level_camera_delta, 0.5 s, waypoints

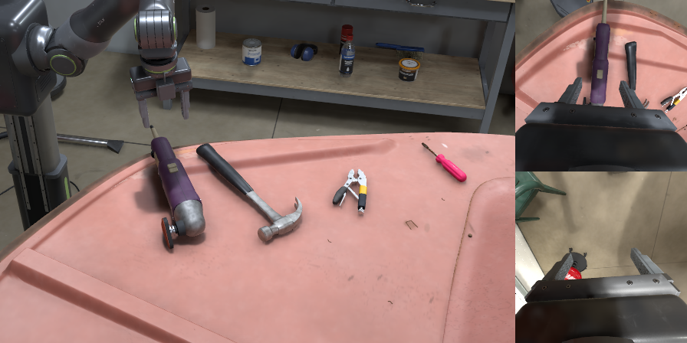R -983 1190 1132, 0 100 0, 99 0 -15, 110. L -159 827 1252, 3 99 13, 94 -7 33, 70. Camera 2316, 2 61 79, 100 -3 0

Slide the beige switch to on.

done
